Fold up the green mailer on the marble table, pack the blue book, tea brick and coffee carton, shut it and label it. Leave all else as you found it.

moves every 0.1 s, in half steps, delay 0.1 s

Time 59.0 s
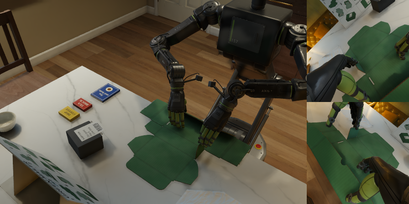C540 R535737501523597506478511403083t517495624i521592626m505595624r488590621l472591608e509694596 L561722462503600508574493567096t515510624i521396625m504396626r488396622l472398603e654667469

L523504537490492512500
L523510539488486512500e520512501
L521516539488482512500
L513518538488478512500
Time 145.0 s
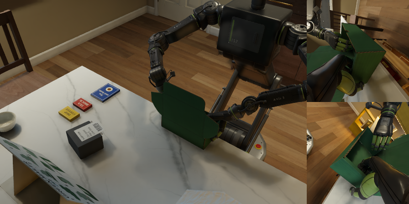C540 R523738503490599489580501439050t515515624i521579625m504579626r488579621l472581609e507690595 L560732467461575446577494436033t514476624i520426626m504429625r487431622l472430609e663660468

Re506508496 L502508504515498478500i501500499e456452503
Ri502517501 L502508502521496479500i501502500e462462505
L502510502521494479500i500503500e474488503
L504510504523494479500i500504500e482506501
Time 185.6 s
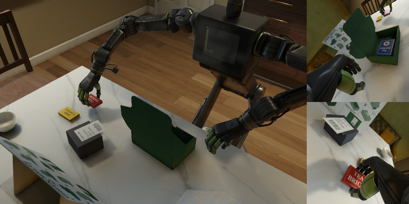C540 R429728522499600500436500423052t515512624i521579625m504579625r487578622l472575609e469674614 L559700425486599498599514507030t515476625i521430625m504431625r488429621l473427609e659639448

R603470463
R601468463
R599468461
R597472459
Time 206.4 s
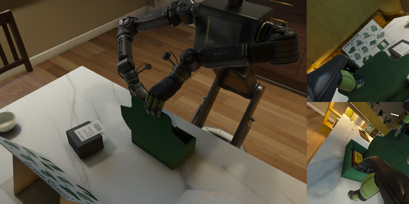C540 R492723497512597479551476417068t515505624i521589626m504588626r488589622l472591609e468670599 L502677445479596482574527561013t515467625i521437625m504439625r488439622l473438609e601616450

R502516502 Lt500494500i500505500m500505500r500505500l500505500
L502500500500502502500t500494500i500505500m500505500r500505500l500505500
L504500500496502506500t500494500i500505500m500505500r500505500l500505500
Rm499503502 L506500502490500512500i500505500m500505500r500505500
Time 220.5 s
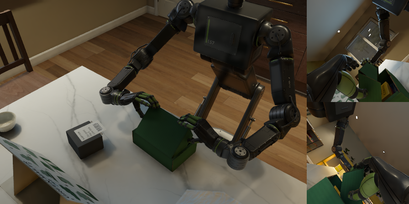C540 R497710481566544439555416499074t514504625i522590626m502596626r488594622l473592608e487698570 L534702446430556544534580451068t516495625i521412626m504411626r488410622l473408608e627693458

Rt501507500i499497500m502496500 L502482508503472476500
Rt500504500i499499500 L498484510503472478500
Rt500501500i499500500 L496484512501470478500
Rt500499500i499500500m502497500 L496484512501470476500
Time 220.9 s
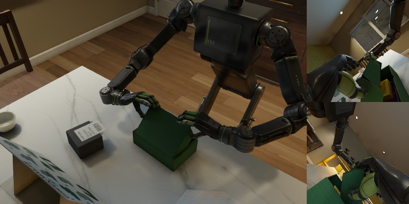C540 R498710481566543439555416500073t515506625i522591626m502596626r488594622l473593608e487698570 L534699447433568531557573463069t514495625i521411626m504411625r488410622l473408608e641691457

Ri499499500r500494500l500497501 L498484510503472474500
Rt500499500 L496484510503472476500
Rt500499500 L494486510503472476500
Rm502498500 L494486512503472476500
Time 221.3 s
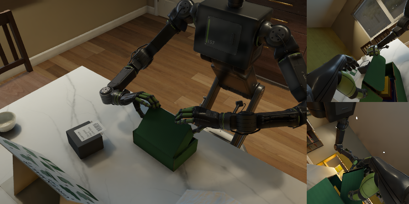C540 R498710481566543439555416500075t515504625i523593626m502596626r488588622l473588609e487698570 L533696449442580518577561479069t514495625i521411626m504411625r488410622l473408608e649683454

L494486512503472476500
L492488514503472476500
L488492516501470476500
Rt500501500 L483496518501470476500
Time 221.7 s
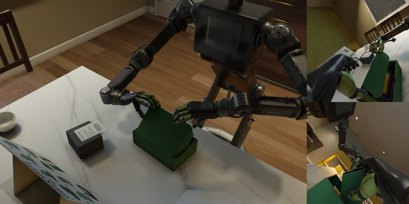C540 R498709481566543439554416500076t515504625i523593626m502596626r488588622l473588610e487698570 L532694451455589509589545497069t514495625i521411626m504411625r488410622l473408608e650671449

L481500519503470476500
L479500519503470476500
L479500519501470476500
Rt500499500 L479500519501470476500
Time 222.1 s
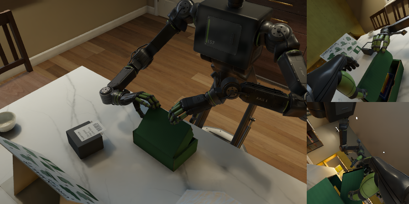C540 R498710481566543439554416500076t515504625i523593626m502596626r488588622l473588610e487698570 L528695455471596502594528518069t514495625i521411626m504411625r488410622l473408608e640671446

L479500519503470476500e422492494
Rt500498500i498498500 L479502521503472476500e422488496
L479504521501472476500
Rt500499500 L481506519501474478500
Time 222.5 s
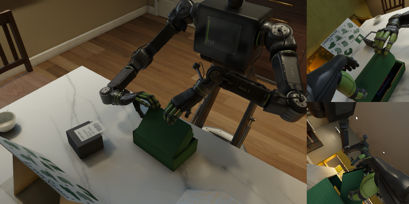C540 R498709481567543439554416500076t515503625i523593626m502596626r488588622l473588610e487698570 L524696459489599500591510539069t514495625i521411626m504411625r488410622l473408608e624670445

Rt500501500i498497500 L484514516500482484500
Rt500503500i498496500m502497500 L486524514500490490500i500498500r500501500l500501500
Ri498495500 L488528510t501496500i500501500m500501501
L492526508500500502500i500503500m500504501r500504500l500503501
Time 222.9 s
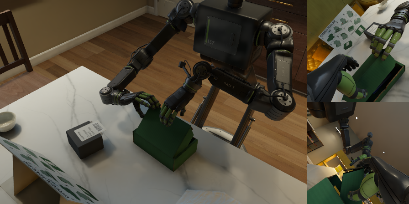C540 R498710481567543439554416500076t515503625i523594625m502596626r488588622l473588610e487698570 L520700462500600500586501550070t514495625i521410626m504411625r488410622l473409608e612670447

Rt500501500i498496500 L498518504498500506500i500503500
R498494502t501500500 L500510504496500506500t500496500i500503500m500505500r500505500l500505501
R478470511i498497501m502498500e482484507 L502506504496500506500i500503500l500504500
R459444521502502500500t500502500i498496500m502497499e471474519 L502506504496500508500t500496500m500505500r500505500l500504500
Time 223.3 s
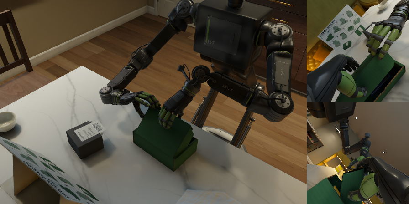C540 R497709481567543439554416500077t515503625i522593625m502595626r488588622l473588610e487698570 L519704463496600498586504550061t515491625i521413626m504415626r488415622l473413610e611673448

R457446523508510500500t500513500i499492500m501495499r500499500l499501500 L502508502494500514500t500501500i500503500l500503500
R467462521514518502500t501524499i500487500m500493500 L504512504489500522500i500503500m500505500r500505500l500504500
R475478519520524503500t500502500i500496500m500496501r500495500l500498500 L506514504485500526500i501504500l500504500
R488488512514518500500t499506500i500488500m500488501r500488500l500490500 L504510504489500518500t500491500i500502500r500503500
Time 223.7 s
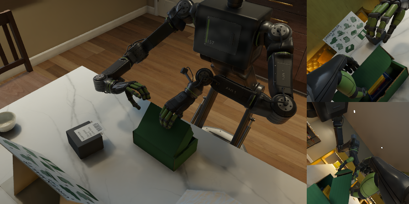C540 R488699486560549437555417488052t516518625i521582625m504588625r488587622l472589609e482694578 L519706463484598491585518550058t515492624i520416626m504420626r488420622l473418609e616677449

R498496504504506500500t499501500i500489500m500488500r500488500 Li500501500m500500499
R502500498t500509500m500488500r500488500l500491499 L502502500t500490499m500501499r500502500l499501500
Rt500503500m500493500r500495500l500497499 Li500503499m500503499r500502500l500502500
Rt500503500m500494500r500496500l500496500 Li500505500m500504500r500503500l500503500
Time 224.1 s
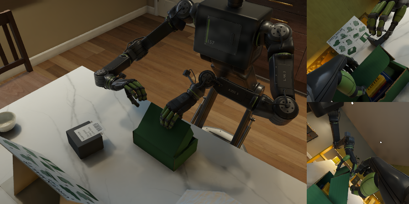C540 R486699486556552436554418481037t515521625i521571626m504576626r488573622l473577609e481694583 L519707463479597488584524549052t515486624i520417626m504421625r488423622l473420609e619679449

Rt500502499i500498499m500498499l500496500 L502498502t500495500i500506500m500505500l500503500
Rt501514497i500493499m500496499 Lr500502500
Rt500503500i500498500m500499500
R500494504504506502500t500507499i500496500m500497500 L502502502498500504500
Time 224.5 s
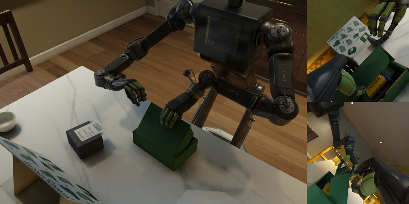C540 R486699486556552436554418482026t516528623i521566625m504571625r488571622l473573609e481694583 L518707463479597488584524549049t515485624i520418626m504422625r488425622l473423609e619679449

R496492508510512502500t499494501i500504500m500499500 L502506502494500512500
R488490514516520502500 L504512504489500520500
R482490515522526503500 L506518506485500528500t501494499i500505499m500504499r500503500l500503500
R480488515524528503500 L510524508481500533500t501494499
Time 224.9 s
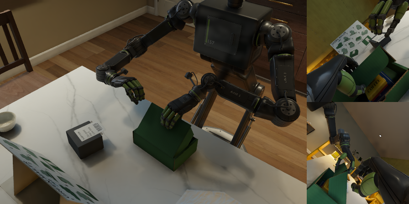C540 R484698488548559435553421468029t515525624i521569625m504570625r488571622l473572609e480693589 L518709463469593482580536547045t514483624i520421626m504424625r488426622l473424609e621683451

R480490513524530503500 L510530510481500533500m500504500l500503500
R480490513522530505500 L510532510485500528500t501496500i500504500r500502500
R480490513522528503500 L512532510489500520500
R478488513524528503500 L510526510500500500500
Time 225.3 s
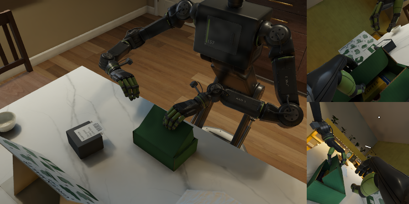C540 R478696491532572438545431443031t515524624i521570625m504570625r488571622l473572609e477687601 L520714465450581471570558541041t515481624i520423625m504426625r488429622l473427609e631693458

R478488513524528503500e479444539 L508518508513500478500i500502500e484482486
R478488513524528503500 L508510508517502469500t500499500i500501500m500501500e473468473
R478490513524528503500 L512510510519502467500t499500500i500499500m500501500r500499500e471470475
R480490513524528503500 L510508508519500467500t499502500i500497500m500499500r500497500l500497500
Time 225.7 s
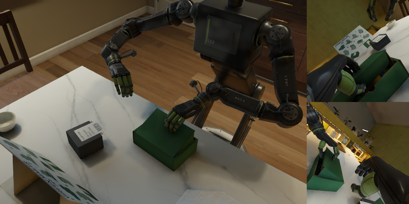C540 R472695495518583447531444423031t515524624i521570625m504570625r488571622l473572609e472676609 L522718467462590478578544545042t516481624i520424625m504424625r488429622l473427609e630691456

R480488513524530503500 L506508506519500467500t499500500i500499500m500503500r500499500l500499500
R480488513524530503500 L504508504519502465500t499501500i500498500m501502499r500497500l500497500
R480490511524528503500 L504510502521502467500i500498500m501503499
R482492509520524503500 L504510502517500474500t499499499i500500499
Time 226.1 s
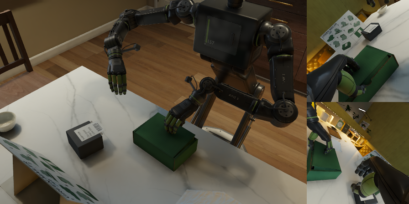C540 R466693498506592461514460409031t515524624i521570625m504570625r488571622l473572609e469665612 L523720469486599491586516549049t515485625i520421625m504420626r488427622l473425609e622686453

R488492508514518502500 L504508502511500482500i500501500m501505499
R496494504508510502500
R500496502 L504502500502500496500m500505499
L502500500m500501500
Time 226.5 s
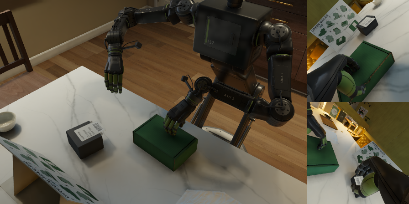C540 R463693499501595469504469405031t515524624i521570625m504570625r488571622l473572609e468662612 L524721469497600498587504550046t514484624i520421625m505424624r488426622l473424609e617683452

L502496500t501498501i501504500m499501501r500499500l500499500
L502480498500502500500t501496500i501502500m499499501
L504462494500506500500t501488499i500506499m499502500
L508460486500514500500t501481497i500509499m500505499
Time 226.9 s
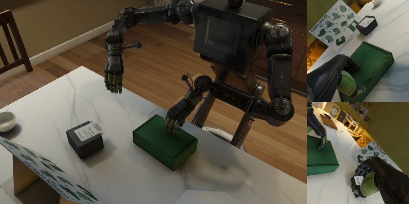C540 R463693499501595469504469405031t515524624i521570625m504570625r488571622l473572609e468662612 L524718469497600498587503549042t515481624i521423625m504425625r488425622l473423609e617683451

L513470478500526498500t500502500i500501500m500500501
L515478472500534496500m500499501e531462479
L515480470500536496500t499512502i500496501
L517482470500538498500m500499500
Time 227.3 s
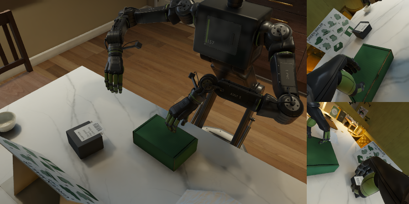C540 R463693499501595469504469405031t515524624i521570625m504570625r488571622l473572609e468662612 L526712464500600499595501530038t515479624i521426625m504426626r488425622l473423609e621676447

L517482472500538498500
R502496500500502500500 L517480472500536496500
L517482470500536496500
L515482470500538496500
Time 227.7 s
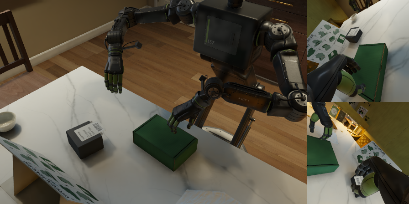C540 R463693499501595469503469405031t515524624i521570625m504570625r488571622l473572609e468662612 L530709458502600499600498502042t515482624i521425626m504425626r488425622l473423609e627669445

L517482470500538496500
L517482472500538496500
L517484472500538496500
L515482470500538496500
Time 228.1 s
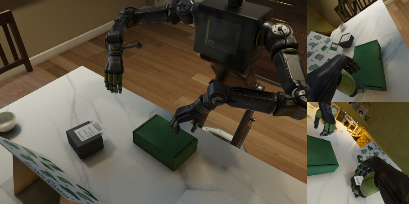C540 R463693499501595469503469405031t515524624i521570625m504570625r488571622l473572609e468662612 L533705451504600498596495474042t515482624i521425626m504425626r488425622l473423609e628665443

L515482472500536496500
L513488482500526498500
hold
R504498502
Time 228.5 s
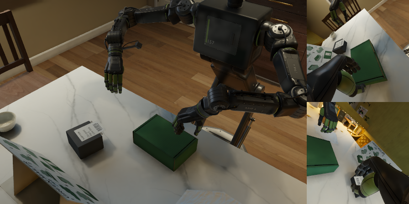C540 R463693499501595469503469405031t515524624i521570625m504570625r488571622l473572609e468662612 L535702446506600497588494453042t515482624i521425626m504425626r488425622l473423609e626663443

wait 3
L502498500
R504498498 L504498498
hold
hold
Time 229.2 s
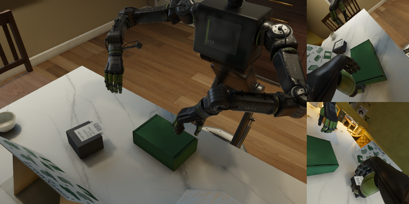C540 R463693499501595469503469405031t515524624i521570625m504570625r488571622l473572609e468662612 L535702446506600497588494453042t515482624i521425626m504425626r488425622l473423609e626663443

hold
R494498486504514500500
R487498472506528500500
R485498466504534500500
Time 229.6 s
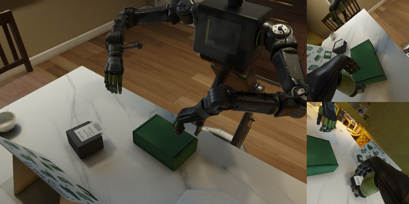C540 R463693498500595470499470405031t515524624i521570625m504570625r488571622l473572609e468663610 L535702446506600497588494453042t515482624i521425626m504425626r488425622l473423609e626663443

R487500468500534502500
R491502474496532504500
R493508480490530508500 L502498502
R494514486484528512500
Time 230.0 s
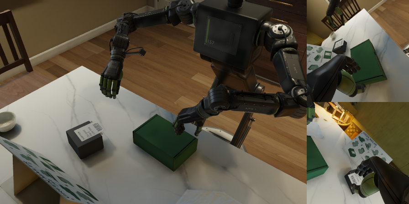C540 R459694491492596472475471407031t515524624i521570625m504570625r488571622l473572609e467667603 L535702446506600497588494453042t515482624i521425626m504425626r488425622l473423609e626663443

R498518490480526513500
R500518492478524515500
R500518492478524515500e522550497
R500520492478524515500e526554493
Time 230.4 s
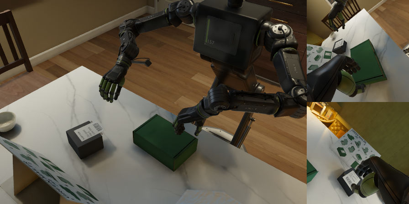C540 R457698488477590462461456419031t515524624i521570625m504570625r488571622l473572609e471676602 L535702446506600497588494453042t515482624i521425626m504425626r488425622l473423609e626663443

R498520492477524517500e532562489
R498520492477524517500
R498520490477524517500
R498520490478524515500
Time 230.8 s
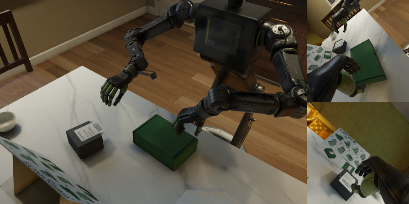C540 R456703486459579454454439436031t515524624i521570625m504570625r488571622l473572609e477689600 L535702446506600497588494453042t515482624i521425626m504425626r488425622l473423609e626664443

R498522490478524515500
R496526492480522515500
R496530490484518514500
R494536488488512510500e533528475
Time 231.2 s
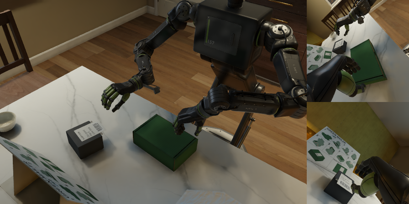C540 R455708483443566451452425455031t515524624i521570625m504570625r488571622l473572609e489702595 L535702446506600497588494453042t515482624i521425626m504425626r488425622l473423609e626664443

R490542486492508506500
R488548486
R488548486
R492528492
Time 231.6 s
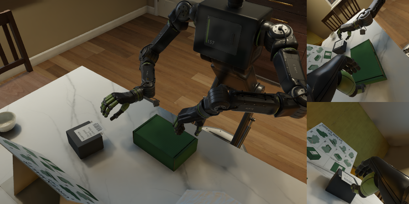C540 R453718480437560451453420464031t515524624i521570625m504570625r488571622l473572609e495708590 L535702446506600497588494453042t515482624i521425626m504425626r488425622l473423609e626663443

R498506498
hold
hold
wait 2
R498496502
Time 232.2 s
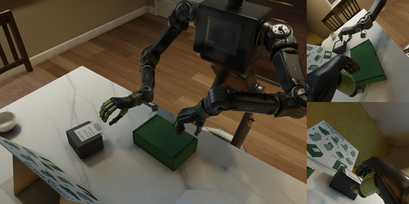C540 R451721479437560451453420463031t515524624i521570625m504570625r488571622l473572609e496708589 L535702446506600497588494453042t515482624i521425626m504425626r488425622l473423609e626663443

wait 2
R502498502
hold
R500498500
R486502494
R474504487
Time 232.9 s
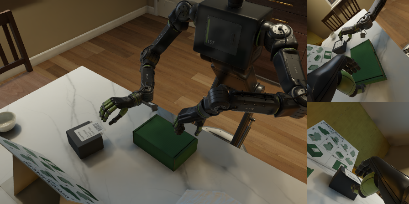C540 R451721479437560451453420463031t515524624i521570625m504570625r488571622l473572609e496708589 L535702446506600497588494453042t515482624i521425626m504425626r488425622l473423609e626663443

R472502485
R476500485t500505500i500497500m500496500r500495500l500495500
R488498490
R496496496m500496500r500495500l500495500
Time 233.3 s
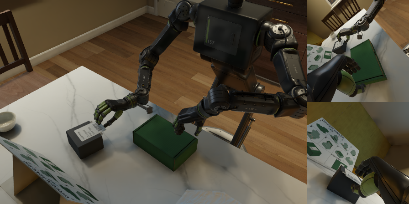C540 R445722476437560451453420463030t515525624i521569625m504569625r488570622l473572609e495707585 L535702446506600497588494453042t515482624i521425626m504425626r488425622l473423609e626663443

Rt500504500i500497500m500496500r500495500l500495500
Rt500503500i500497500m500496500r500495500l500495500
Rt500503500i500497500m500496500r500495500l500495500
Rt500503500i500497500m500496500r500495500l500495500
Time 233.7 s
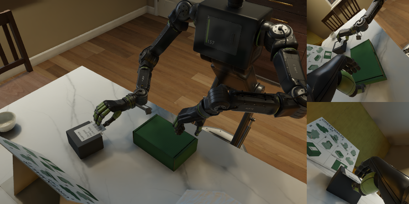C540 R445722475437560451453420464019t515530624i521565625m504564625r488563622l472565609e495707584 L535702446506600497588494453042t515482624i521425626m504425626r488425622l473423609e626663443

Rt500504500i500497500m500496500r500495500l500495500
Rt500504500i500497500m500496500r500495500l500495500
Rt500504500i500497500m500495500r500495500l500495500
Rt500504500i500497500m500495500r500495500l500495500
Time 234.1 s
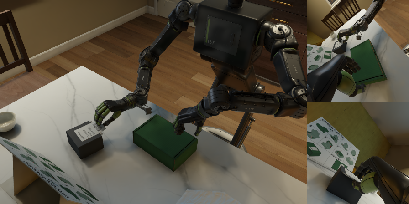C540 R445722475437560451453420464011t515534624i521562625m504559625r488557622l472559609e495707584 L535702446506600497588494453042t515482624i521425626m504425626r488425622l473423609e626663443

Rt500504500i500497500m500495500r500495500l500496500
R502498502t500504500i500502500m500495500
R504494504t500504500m500496500
R508492506t500504499i500499500m500499500r500500499
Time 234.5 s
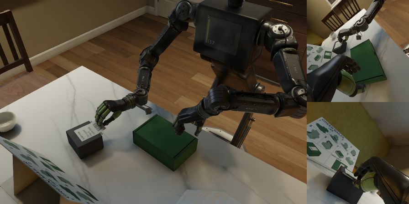C540 R445722475437560451453420464004t515538625i521559625m504554626r488552622l472553609e495707585 L535702446506600497588494453042t515482624i521425626m504425626r488425622l473423609e626663443

R514488510t501512495i500493498m500497497r500499499e496498508
R520482515t502519492i500489497m500495496r500499499e496498514
R520472517t502517492i500490496m501494496r500498499e496498514
R520466517t502515494i500491497m501493497e496496514
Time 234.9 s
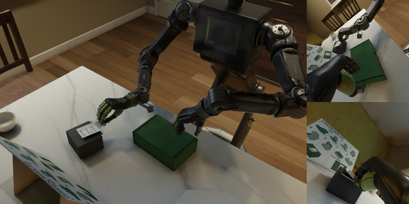C540 R447720477437560451453420463000t515543623i521558624m504553625r487551621l472553609e494707587 L535702446506600497588494453042t515482624i521425626m504425626r488425622l473423609e626663443

R522454517t501512495m501492496e492492516
R521444519502498500500e485488518
R519440519506490496500i499491497e473478525
R517442519508482494500e461464531
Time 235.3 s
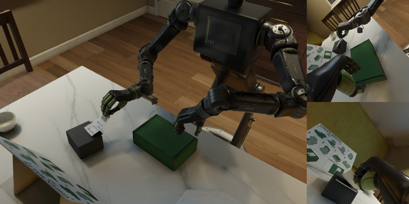C540 R451711480437560451453420463000t516545622i521557624m504553625r488549620l472553609e492705591 L535702446506600497588494453042t515482624i521425626m504425626r488425622l473423609e626663443

R517444519510476492500
R517448519514472488500
R518446517514468486500
R518448517514468486500
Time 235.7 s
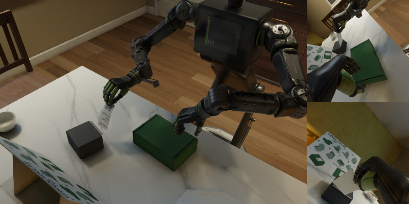C540 R456699484450568447456427448000t516545622i521556624m504553625r488549620l472553609e482695599 L535702446506600497588494453042t515482624i521425626m504425626r488425622l473423609e626664443

R518450517516468488500
R516454516514470488500
R510470510508482492500
R506488504
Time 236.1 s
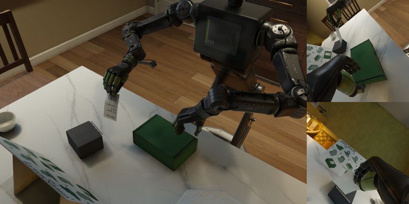C540 R460688487469578445464437431000t516545622i521556624m504553625r488549620l472553609e472678606 L535702446506600497588494453042t515482624i521425626m504425626r488425622l473423609e626664443

R504498500500498498500
hold
hold
hold
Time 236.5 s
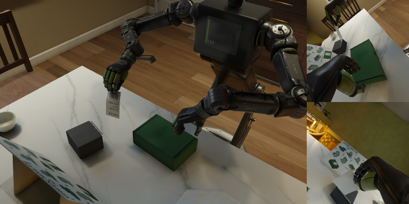C540 R460687487473579445465438429000t516545622i521556625m504553625r488549620l472553609e472675607 L535702446506600497588494453042t515482624i521425626m504425626r488425622l473423609e626664443

hold
hold
R504500500
hold
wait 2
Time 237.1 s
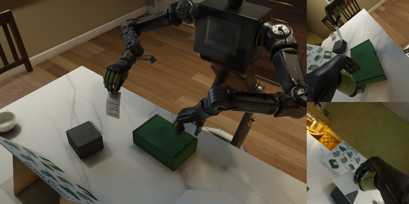C540 R460687487472579445465438430000t516545622i521556625m504553625r488549620l472553609e472676607 L535702446506600497588494453042t515482624i521425626m504425626r488425622l473423609e626664443

R545498481500502502500 L514496504498498498500
R587500463498504502500t500512495i500491496m500492496e512552434 L524496509498496498500
R603500453496506502500e521560417 L520498507500496500500
R603498453496506502500
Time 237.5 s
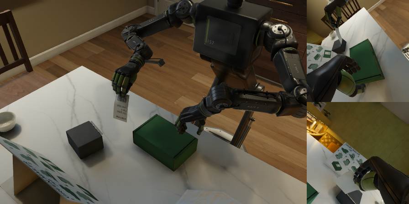C540 R472688482471578445464437431000t516544623i521556624m504553625r488549620l472553609e473681600 L538702447507600496589492455042t515482624i521425626m504425626r488425622l473423609e628663443

R599502455498506502500
R597508455498510502500
R595514457494518502500e569560396
R591522459494524504500e581556400
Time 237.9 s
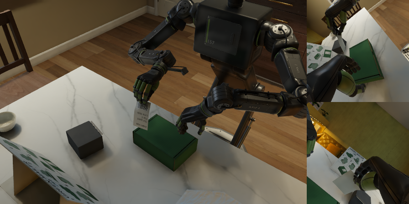C540 R494690472466577445460436435000t516544623i522556624m504552625r488549620l472553609e482695579 L538702447507600497589493455042t515482624i521425626m504425626r488425622l473423609e629663443

R575528466494524504500e580544422
R557532476494522504500e568532448
R532534489
R512532500500504500500 L498498504
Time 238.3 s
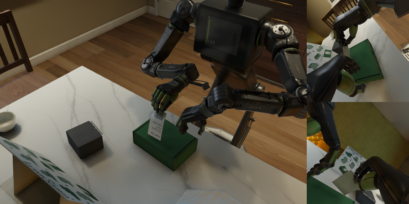C540 R509697465455573449452432445000t516544623i522556624m504552625r488549620l472553609e499705563 L539702447506600497589493455042t515482624i521425626m504425626r488425622l473423609e629663443

R510530514 L488500506
R517528523t500511495m501491495 L472502509
R519530527t500510496i499493498m501492496 L439508518
R519530527 L409514525
